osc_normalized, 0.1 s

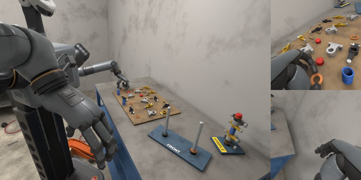R 548 -258 332, 0 0 -100, 100 0 0, 96, tips 17 -13 122, 29 106 123, 6 107 125, -18 107 121. L 170 539 29, 5 -32 -95, -93 -36 7, 12, tips 17 -26 108, 26 -65 109, 6 -44 70, -13 -41 62. Base. Camera 743 -440 586, -38 81 -44, 90 44 3

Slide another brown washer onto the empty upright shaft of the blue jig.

[0.000, 0.000, 0.000, 0.000, 0.000, 0.000, -1.00, 0.000, 0.000, 0.000, 0.000, 0.000, 0.000, 0.000, 0.000, 0.000, 0.000, 0.000, 0.000, 0.100, -0.018, 0.092, -0.005, -0.003, 0.001, 0.80, 0.002, 0.007, 0.001, 0.000, -0.008, -0.002, 0.000, 0.000, 0.000, 0.000, -0.006, -0.005, 0.000, 0.000, 0.000]
